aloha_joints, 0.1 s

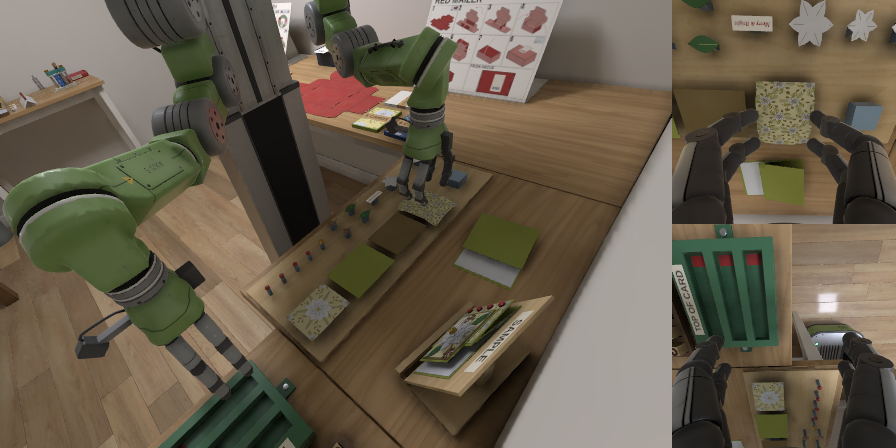R joints 41 -23 95 37 127 141 -96, 388 -455 909, 0 4 -100, -100 -1 0, 126, tips 18 -75 146, 18 74 147, -18 74 147, -18 -74 147. L joints -24 -34 96 43 49 -133 -17, 423 43 877, 0 0 -100, -1 100 0, 56, tips 18 36 147, 18 -36 147, -18 -36 146, -18 36 147. Torso joints 686. Base. Camera 731 -429 1312, -60 43 -67, 70 69 -18
[-0.421, -0.597, 1.681, 0.747, 0.854, -2.315, -0.289, 0.45, 0.018, 0.036, 0.147, 0.018, -0.036, 0.147, -0.018, -0.036, 0.146, -0.018, 0.036, 0.147, 0.713, -0.406, 1.662, 0.637, 2.209, 2.469, -1.670, 1.00, 0.018, -0.075, 0.146, 0.018, 0.074, 0.147, -0.018, 0.074, 0.147, -0.018, -0.074, 0.147, 0.686, 0.000, 0.000, 0.000]

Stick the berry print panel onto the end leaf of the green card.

[-0.363, -0.617, 1.605, 0.865, 0.912, -2.310, -0.334, 0.44, 0.018, 0.036, 0.147, 0.018, -0.036, 0.147, -0.018, -0.036, 0.147, -0.018, 0.036, 0.147, 0.712, -0.411, 1.682, 0.617, 2.216, 2.460, -1.663, 0.88, 0.018, -0.061, 0.146, 0.018, 0.063, 0.147, -0.018, 0.064, 0.147, -0.018, -0.063, 0.147, 0.684, 0.000, 0.000, 0.000]
